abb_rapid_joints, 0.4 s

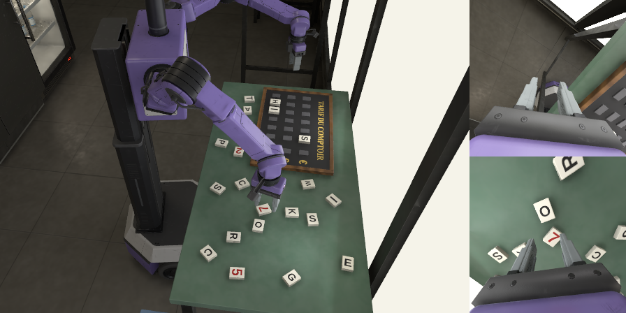R joints 161 40 -23 117 -36 -41 -51, 380 -453 881, 1 1 -100, -90 44 0, 48. L joints 101 47 63 77 76 87 12, 588 324 884, 0 0 -100, 20 -98 0, 41. Torso joints 740. Base. Camera 236 -1225 1896, 4 70 -72, 100 -5 1
T_ROB_R: MoveAbsJ [161.0,40.3,-23.2,117.0,-35.8,-41.4,-51.3], vmax, fine, tool0;
T_ROB_R: g_MoveTo 48.0;
T_ROB_L: MoveAbsJ [100.8,46.9,62.8,76.7,76.5,87.0,12.2], vmax, fine, tool0;
T_ROB_L: g_MoveTo 41.0;
Set_torso [739.6];
Set_base [0.0,0.0,0.0];

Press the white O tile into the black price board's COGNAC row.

T_ROB_R: MoveAbsJ [161.8,43.0,-31.1,114.2,-35.2,-39.0,-71.6], vmax, fine, tool0;
T_ROB_L: MoveAbsJ [100.8,46.9,62.8,76.8,76.4,86.9,12.3], vmax, fine, tool0;
